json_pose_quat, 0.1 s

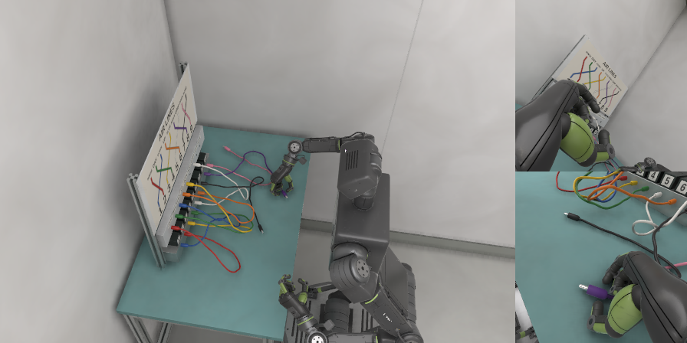R 316 -345 -3, -25 38 -89, 83 56 1, 17, tips 17 25 106, 17 69 108, 7 44 74, -10 40 66, -22 40 59. L 208 180 250, 8 -99 9, -87 -11 -49, 17, tips 17 -25 106, 17 -69 108, 6 -44 75, -10 -40 66, -21 -39 59. Base. Camera 169 971 1746, 13 -63 -77, -98 -18 -2
{"right": {"position": [0.316, -0.345, -0.003], "rotation": [0.204, -0.454, -0.860, -0.113], "gripper": 0.017, "thumb": [0.017, 0.025, 0.106], "index": [0.017, 0.069, 0.108], "middle": [0.007, 0.044, 0.074], "ring": [-0.010, 0.040, 0.066], "little": [-0.022, 0.040, 0.059]}, "left": {"position": [0.208, 0.180, 0.250], "rotation": [0.347, 0.364, -0.569, 0.650], "gripper": 0.017, "thumb": [0.017, -0.025, 0.106], "index": [0.017, -0.069, 0.108], "middle": [0.006, -0.044, 0.075], "ring": [-0.010, -0.040, 0.066], "little": [-0.021, -0.039, 0.059]}, "base": [0.000, 0.000, 0.000]}

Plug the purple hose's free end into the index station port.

{"right": {"position": [0.316, -0.345, -0.006], "gripper": 0.010, "thumb": [0.017, 0.030, 0.106], "index": [0.017, 0.064, 0.108]}, "left": {"thumb": [0.017, -0.024, 0.106]}}
